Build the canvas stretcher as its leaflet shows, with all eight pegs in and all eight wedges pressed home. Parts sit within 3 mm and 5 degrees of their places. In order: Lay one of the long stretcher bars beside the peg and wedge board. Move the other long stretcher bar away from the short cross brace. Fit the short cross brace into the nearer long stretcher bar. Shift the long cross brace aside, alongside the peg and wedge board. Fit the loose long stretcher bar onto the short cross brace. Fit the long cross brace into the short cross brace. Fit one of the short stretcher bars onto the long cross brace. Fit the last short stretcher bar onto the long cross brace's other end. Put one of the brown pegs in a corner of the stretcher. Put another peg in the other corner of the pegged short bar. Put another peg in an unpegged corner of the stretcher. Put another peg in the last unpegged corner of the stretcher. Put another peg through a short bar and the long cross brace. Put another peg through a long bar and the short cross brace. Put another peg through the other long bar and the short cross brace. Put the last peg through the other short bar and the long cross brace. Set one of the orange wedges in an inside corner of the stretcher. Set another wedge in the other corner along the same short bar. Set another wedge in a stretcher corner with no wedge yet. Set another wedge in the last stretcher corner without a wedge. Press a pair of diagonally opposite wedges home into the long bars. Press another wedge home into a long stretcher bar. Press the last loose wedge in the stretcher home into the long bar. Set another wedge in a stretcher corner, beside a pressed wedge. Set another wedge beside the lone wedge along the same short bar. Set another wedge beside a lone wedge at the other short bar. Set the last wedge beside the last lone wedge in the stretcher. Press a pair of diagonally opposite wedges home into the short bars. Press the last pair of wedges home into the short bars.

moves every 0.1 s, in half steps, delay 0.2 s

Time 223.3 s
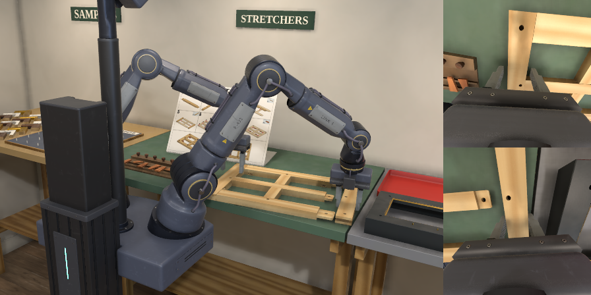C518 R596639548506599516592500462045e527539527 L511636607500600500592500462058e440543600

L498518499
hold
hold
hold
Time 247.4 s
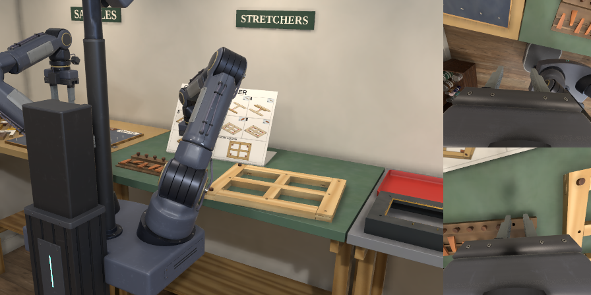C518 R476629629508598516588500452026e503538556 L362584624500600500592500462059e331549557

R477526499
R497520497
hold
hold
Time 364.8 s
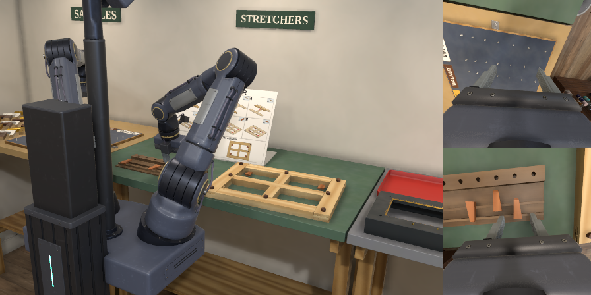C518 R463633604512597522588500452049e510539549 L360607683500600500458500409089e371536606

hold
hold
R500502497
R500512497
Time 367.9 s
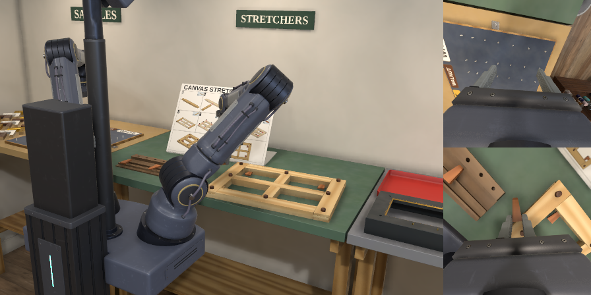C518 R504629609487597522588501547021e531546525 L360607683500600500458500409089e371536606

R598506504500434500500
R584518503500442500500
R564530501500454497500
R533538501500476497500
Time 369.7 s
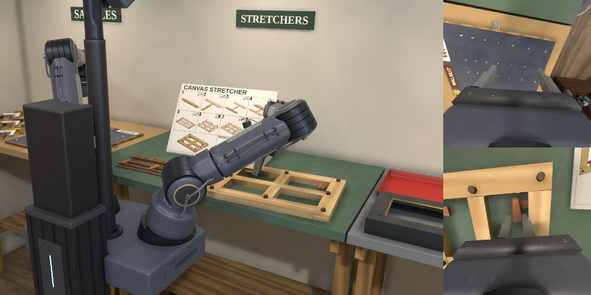C518 R532638611477597510540500592021e549568528 L360607683500600500458500409089e371536606

R484498507
R481498507
R479500506e501504511
R482500506e502504510
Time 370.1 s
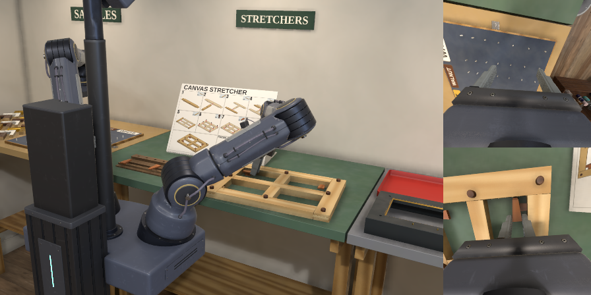C518 R529638613479597511541499591021e548567530 L360607683500600500458500409089e371536606

R489498504e502502507
R496498499e500500503
Re500502500
hold
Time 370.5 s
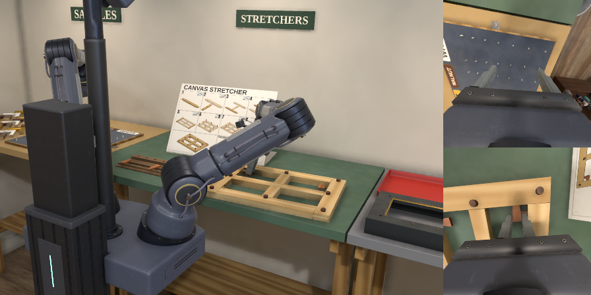C518 R526638614478597511541499591021e548568531 L360607683500600500458500409089e371536606

R501498498500500500505
hold
hold
hold
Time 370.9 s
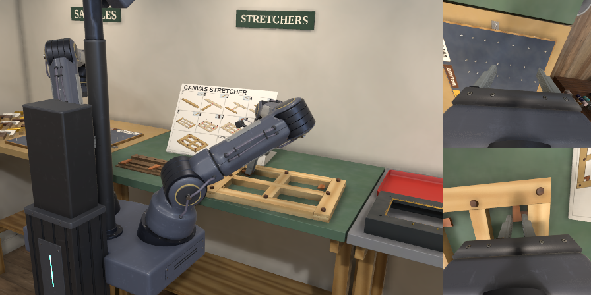C518 R526638614478597511541499591021e548568531 L360607683500600500458500409089e371536606

hold
hold
R498498499
R498486499
R493472499501504498500
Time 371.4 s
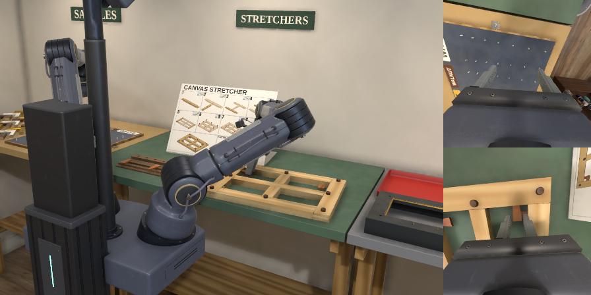C518 R526638614478597511541499591026e548568531 L360607683500600500458500409089e371536606

R468460504498520496500
R436458511497540495500
R411472516495556493500
R398488519495564493500e455454541
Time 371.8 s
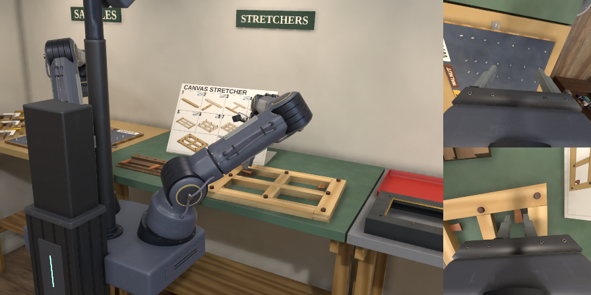C518 R520631615483598512554499584026e543561532 L360607683500600500458500409089e371536606

R394496518494566495500e455464554
R394498518493566496500e450470563
R395498516491568498500e445476569
R395498516493568499500e442482572
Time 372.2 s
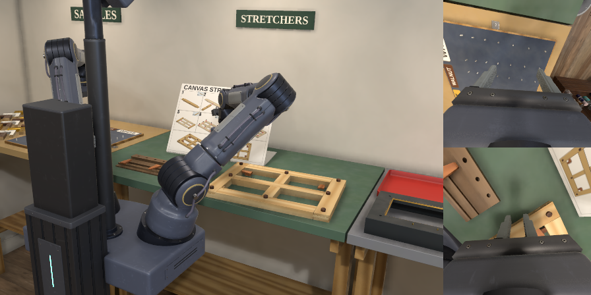C518 R497629619494599513587499549026e533552543 L360607683500600500458500409089e371536606

R393498515493568499500e440488575
R393500515492566501500e437494575
R389500514492568501500e430498574
R392500514492568501500e428502570
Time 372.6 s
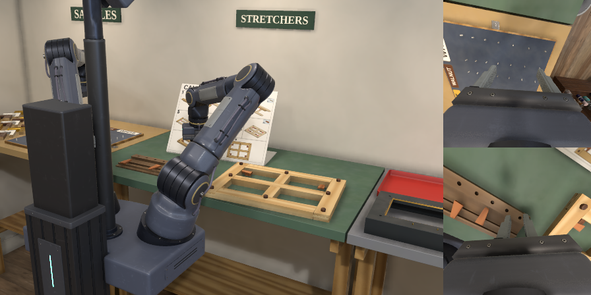C518 R477629623500600509600499507026e523549554 L360607683500600500458500409089e371536606

R392504514492566504500
R402510511493562505500
R423524508496548505500
R451534506497532503500
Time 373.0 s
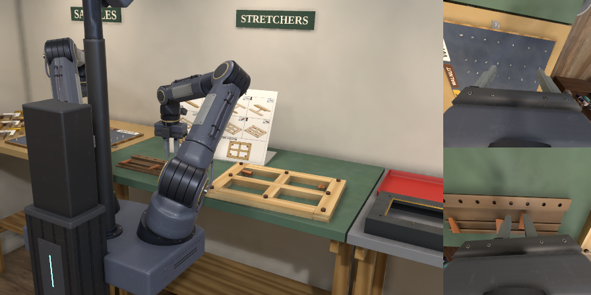C518 R451631627501600501588499453026e503550573 L360607683500600500458500409089e371536606

R477526502
R493508499502504501500
hold
hold
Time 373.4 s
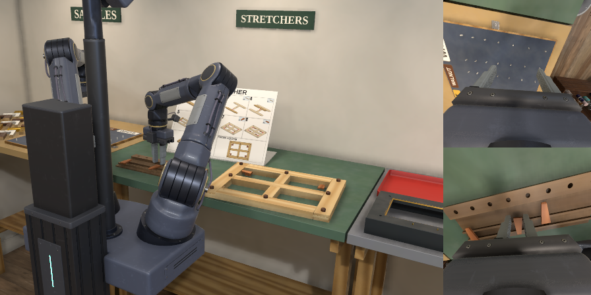C518 R444636628500600500581499441026e498552577 L360607683500600500458500409089e371536606

hold
hold
hold
R503498497
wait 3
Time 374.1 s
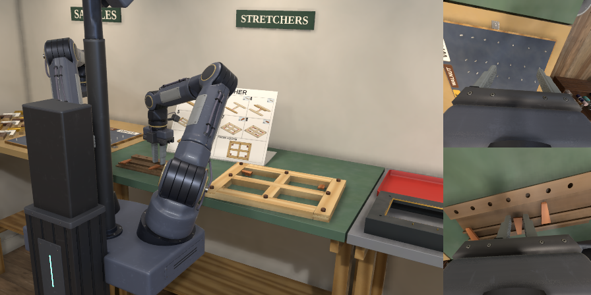C518 R444635628500600500581500441026e498551577 L360607683500600500458500409089e371536606

R501512496
R501524496
R501518496
hold
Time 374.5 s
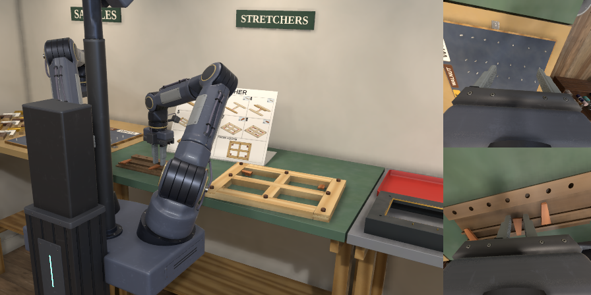C518 R444638628500600500581500441026e498552578 L360607683500600500458500409089e371536606

hold
R500498497499498502492
hold
R501498498500500500500
hold
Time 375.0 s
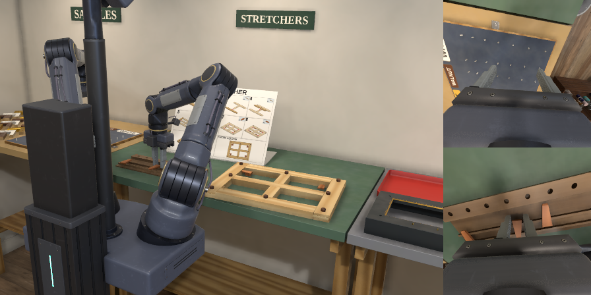C518 R444639627500600499581500441026e498552578 L360607683500600500458500409089e371536606

hold
hold
hold
R500488497
R505474494500502500500
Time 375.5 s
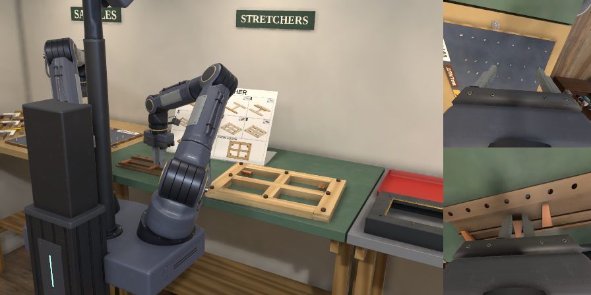C518 R444639627500600499581500441021e498552578 L360607683500600500458500409089e371536606

R528458479500514500500e523480467
R555452460500528500500e540468443
R577466442500538500500
R592482431500548500500
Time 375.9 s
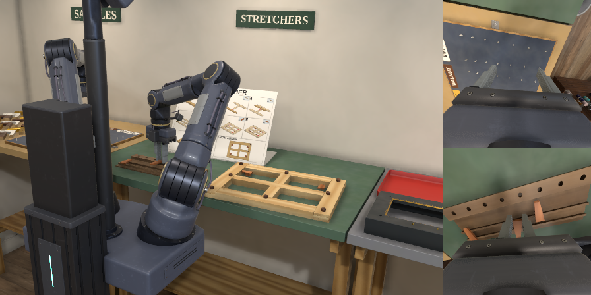C518 R450631623500600499575500433021e502548571 L360607683500600500458500409089e371536606

R597496428500550500500
R600498427500550500500
R597498428500550500500
R597498428498550499500
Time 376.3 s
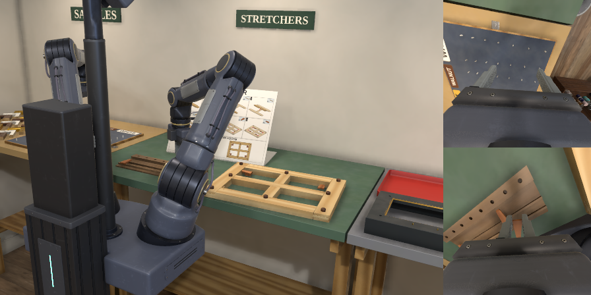C518 R471629608499600500545500411021e511539549 L360607683500600500458500409089e371536606

R600500427498550499500
R599500429500550500500
R600498427500550500500
R599498426498550499500
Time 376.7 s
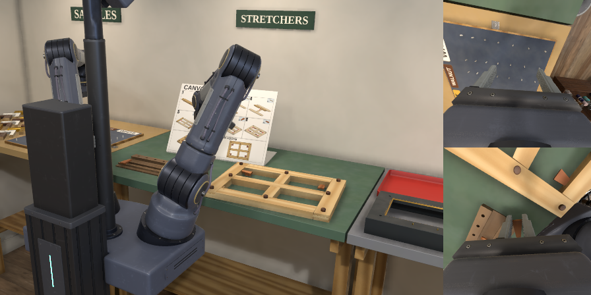C518 R492629593499600500508500400021e511534526 L360607683500600500458500409089e371536606

R596502426498548499500
R591506432498546499500
R573518447500538500500
R555528460500528500500
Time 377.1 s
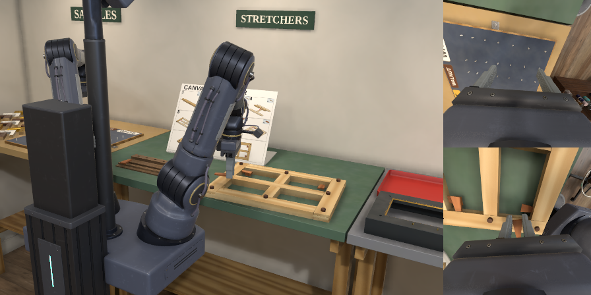C518 R511630579499600500476500403021e506532513 L360607683500600500458500409089e371536606

R531538476498516499500
R511540491
R501526498
hold
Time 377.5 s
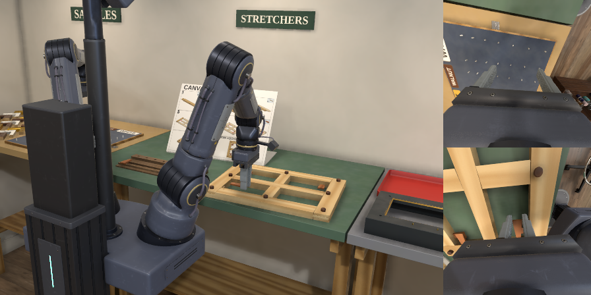C518 R521637572499600500458499409021e505532511 L360607683500600500458500409089e371536606

hold
R498498499
hold
hold
R492500501502498501500
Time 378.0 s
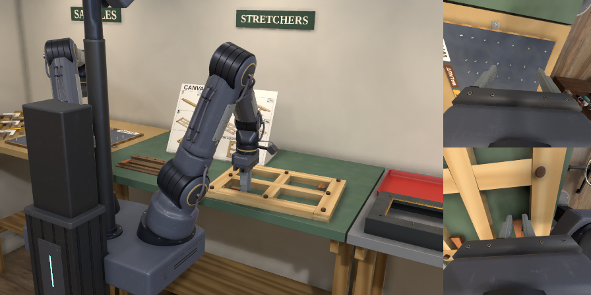C518 R521639573500600500459500409021e507532513 L360607683500600500458500409089e371536606

R483500504
R479498506500498500500
R479498506500498500500
R479500506
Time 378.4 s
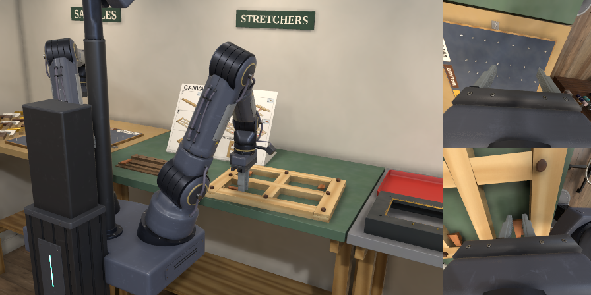C518 R518639574499600500460500408021e507532513 L360607683500600500458500409089e371536606

R479500506
R479498506
R482498506
R489500504
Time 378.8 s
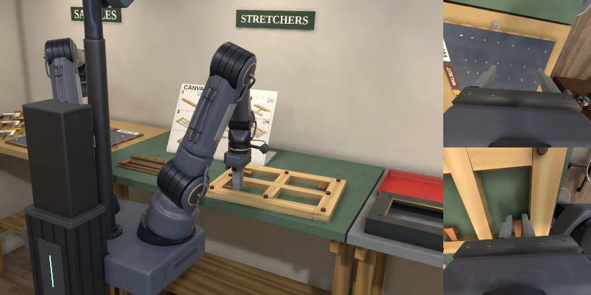C518 R514639575499600500460500408021e507532514 L360607683500600500458500409089e371536606

hold
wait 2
R500498497500500500505
hold
hold
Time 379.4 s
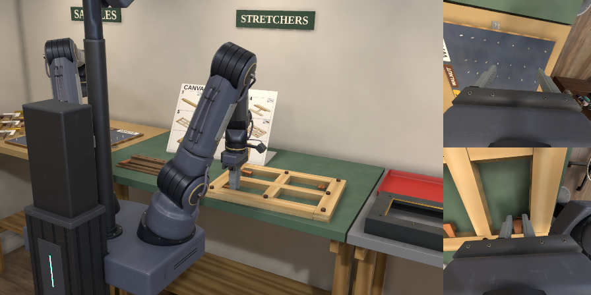C518 R512639576499600500460500408021e507532514 L360607683500600500458500409089e371536606

hold
hold
hold
R501492498
R501478498
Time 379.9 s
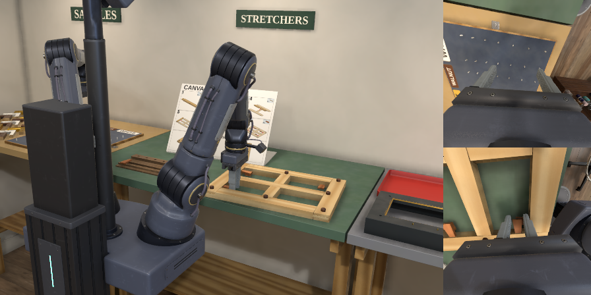C518 R512639576499600500460500408026e507532514 L360607683500600500458500409089e371536606

R485464508502490501500
R459456523500470500500
R438464539500454500500
R425480549500444500500
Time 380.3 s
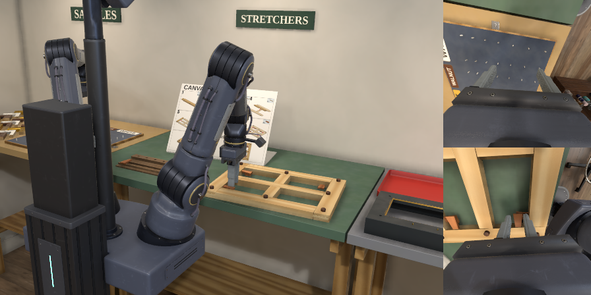C518 R508632579499600500470500405026e505532512 L360607683500600500458500409089e371536606

R418494554500440500500e533510564
R413498557500436500500e534516578
R414500556500436500500
R414498556500436500500
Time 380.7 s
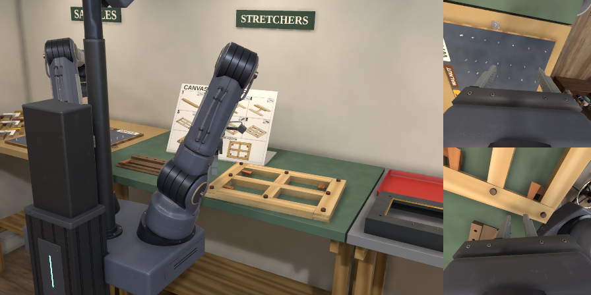C518 R493629589499600499508499400026e509533521 L360607683500600500458500409089e371536606

R414498556502436501500
R416500557502436501500
R417502556500438500500
R417504556500438500500
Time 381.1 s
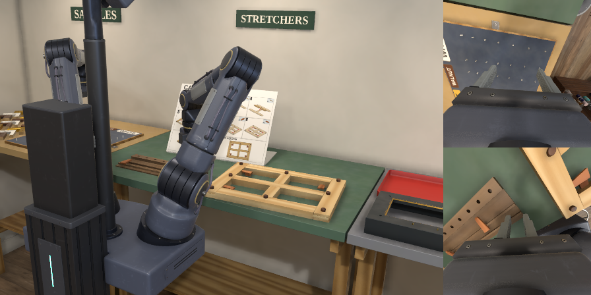C518 R472629603500600499559499419026e512538545 L360607683500600500458500409089e371536606

R426514548502446501500e483534585
R447526532502462501500e489532566
R470526517502476501500
R489512507
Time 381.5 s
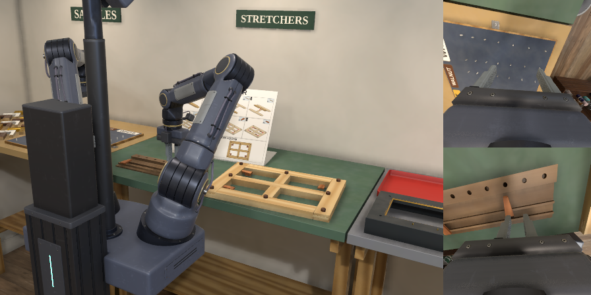C518 R457633614500600499586499449026e508545563 L360607683500600500458500409089e371536606

hold
hold
hold
R501504498502502501500
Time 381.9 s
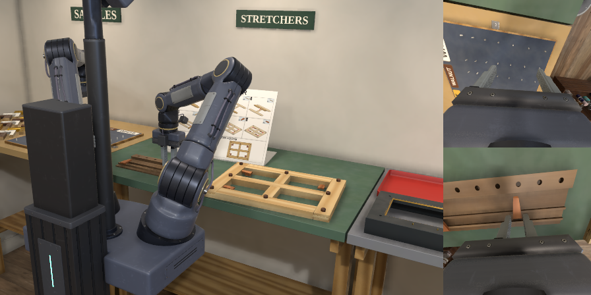C518 R455634615500600499588499453026e508546566 L360607683500600500458500409089e371536606

R503510500503502503500
R504516498
R503518497
hold
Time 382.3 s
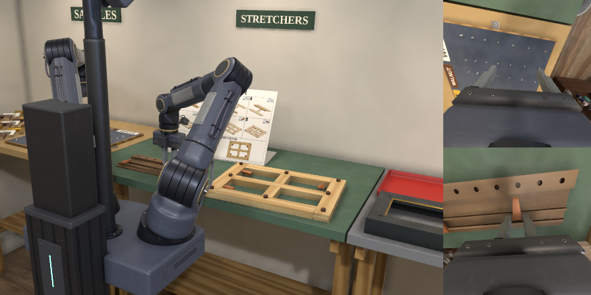C518 R455636615499600500588501452026e508547566 L360607683500600500458500409089e371536606

R500502497
hold
hold
R500498497500500500493
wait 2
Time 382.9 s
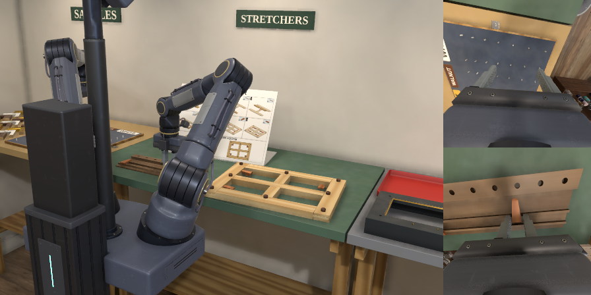C518 R455638615499600500588501452026e508547566 L360607683500600500458500409089e371536606

hold
R501498498
R501488498
R505474497501502498500
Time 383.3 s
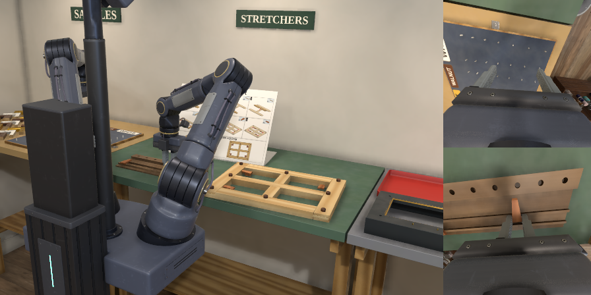C518 R455638615499600500588501452021e508547566 L360607683500600500458500409089e371536606

R535462490503512500500
R571458484504524498500
R602470478505534497500
R616486474504540495500e531480419
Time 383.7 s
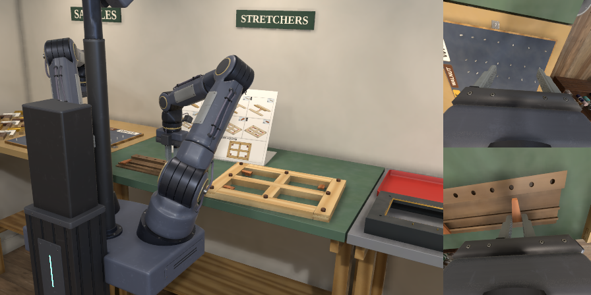C518 R463631614500600502583501444021e511543558 L360607683500600500458500409089e371536606

R622496472504542495500e527486424
R622498472504542495500
R622498472504542495500
R622498472502542494500
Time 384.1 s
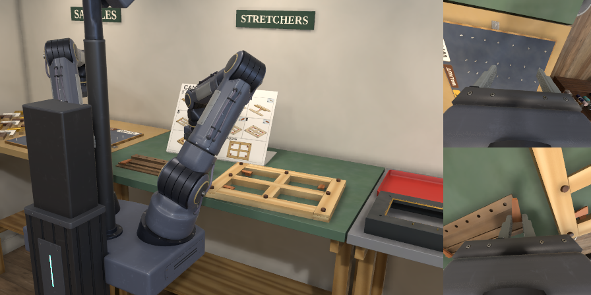C518 R489629608504600505561501421021e516539540 L360607683500600500458500409089e371536606

R625500472502544494500
R625500472504544493500
R622498472502542491500
R620498472501540493500
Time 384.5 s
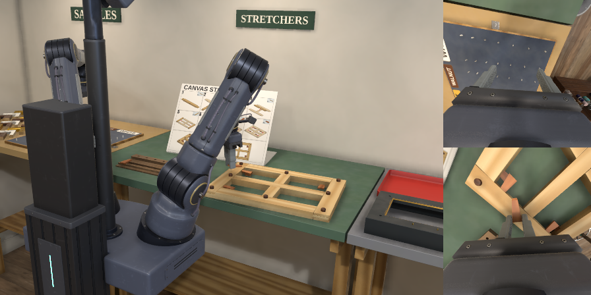C518 R516629603510599505532501405021e517537529 L360607683500600500458500409089e371536606

R624500471501542493500
R621498471501542493500e519510495
R621498471501542493500e524514499
R621500471499542492500
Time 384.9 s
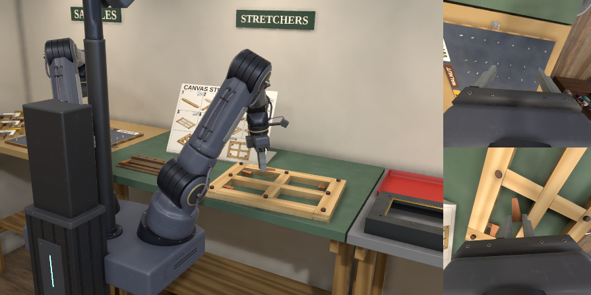C518 R540629597515599502505501400021e518537527 L360607683500600500458500409089e371536606

R618500471498540493500
R610504472498538493500
R594514475500534494500
R574524481500526494500
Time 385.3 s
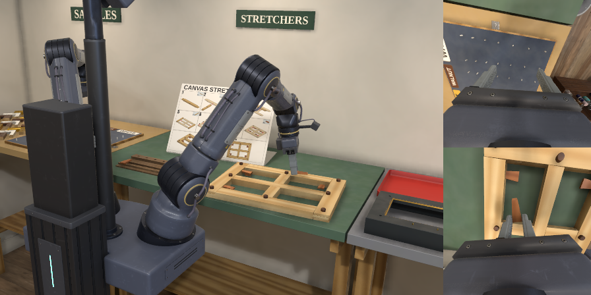C518 R566629592519598496475501403021e523541528 L360607683500600500458500409089e371536606

R537534490
R512540495500504497500
R498524499
hold
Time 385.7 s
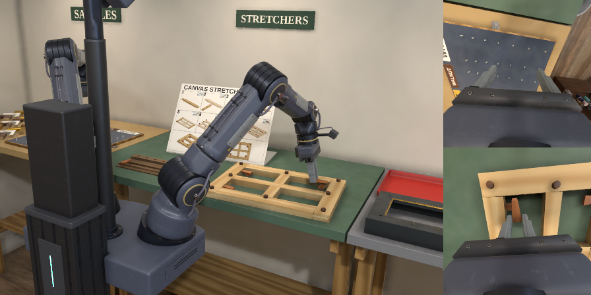C518 R579637588521597492460501409021e529546533 L360607683500600500458500409089e371536606

hold
hold
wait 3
R498500499
hold
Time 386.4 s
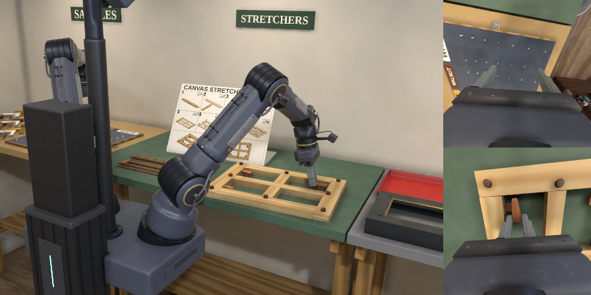C518 R578638589521597492460501409021e529546533 L360607683500600500458500409089e371536606

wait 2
R503498497502504501500
R507500495500508503500
R514500493500508503500
R518500491
R519498490
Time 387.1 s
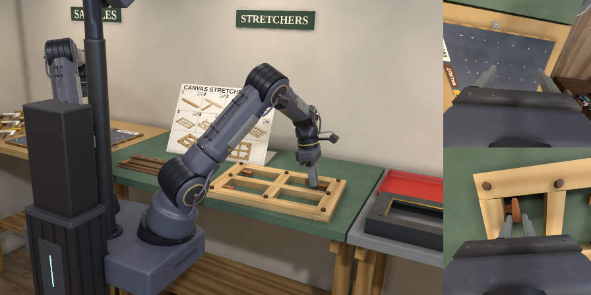C518 R580638588519598491456501410021e530547534 L360607683500600500458500409089e371536606

R516500490
hold
R503498497
hold
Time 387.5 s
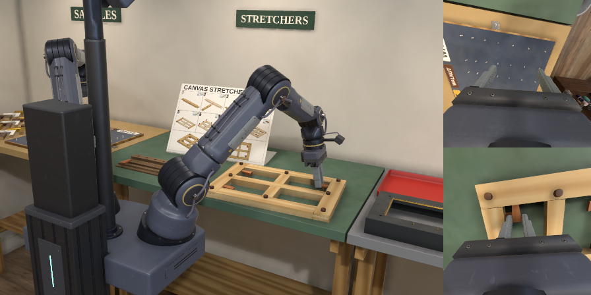C518 R583638586519598491455501410021e531548534 L360607683500600500458500409089e371536606

hold
R498500499500500500505
hold
hold
hold
